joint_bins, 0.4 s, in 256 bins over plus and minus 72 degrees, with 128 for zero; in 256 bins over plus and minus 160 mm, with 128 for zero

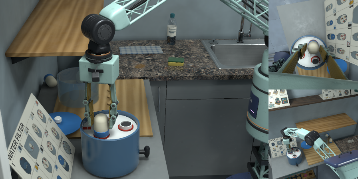R joints -31 53 59 0 68 -43, 887 512 212, 0 0 -100, 96 -27 0, 63. Torso joints 216. Camera 837 1749 946, -5 -89 -45, -100 5 0

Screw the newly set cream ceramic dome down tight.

128 128 128 128 128 65 91 128
